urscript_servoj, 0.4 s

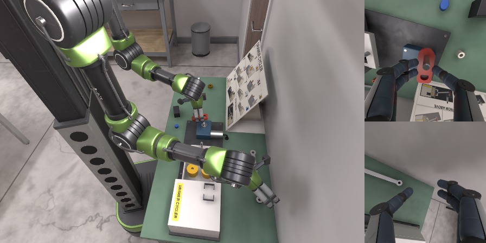R joints 38 -2 105 28 -97 32, 482 -455 195, 54 -32 -78, 12 -88 45, 48, tips 0 -33 145, 12 32 147, -12 32 147. L joints -47 0 91 -34 -107 -56, 373 -2 103, 9 -7 -99, 18 98 -6, 26, tips 0 22 144, 12 -21 146, -12 -21 146. Torso joints 824. Base. Camera 224 -687 901, 6 64 -76, 98 -18 -8
servoj([0.6620, -0.0402, 1.8261, 0.4844, -1.6916, 0.5655]) # right
rq_move(157) # right
set_thumb([0.000, -0.033, 0.145]) # right
set_index([0.012, 0.032, 0.147]) # right
set_middle([-0.012, 0.032, 0.147]) # right
servoj([-0.8162, -0.0060, 1.5805, -0.5860, -1.8700, -0.9843]) # left
rq_move(203) # left
set_thumb([0.000, 0.022, 0.144]) # left
set_index([0.012, -0.021, 0.146]) # left
set_middle([-0.012, -0.021, 0.146]) # left
set_torso([0.824])
set_base([0.000, 0.000, 0.0000])

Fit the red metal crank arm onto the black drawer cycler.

servoj([0.6624, -0.0419, 1.8287, 0.4845, -1.6922, 0.5651]) # right
set_index([0.012, 0.033, 0.147]) # right
servoj([-0.8388, 0.0549, 1.4922, -0.6301, -1.8683, -1.1454]) # left
rq_move(232) # left
set_thumb([0.000, 0.000, 0.135]) # left
set_index([0.012, -0.004, 0.139]) # left
set_middle([-0.012, -0.003, 0.140]) # left
set_base([0.000, 0.000, 0.0001])
